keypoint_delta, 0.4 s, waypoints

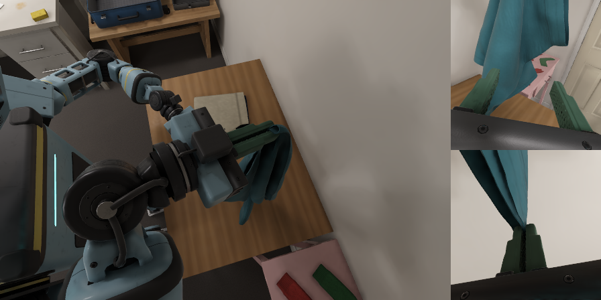R 59 270 127, 86 24 46, -47 -1 88, 3. L -79 636 261, 66 5 -75, -75 1 -66, 65. Base. Camera 1763, 0 94 35, 100 0 0

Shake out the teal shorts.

R501499522513502456518502468 L487502481513494503511495518
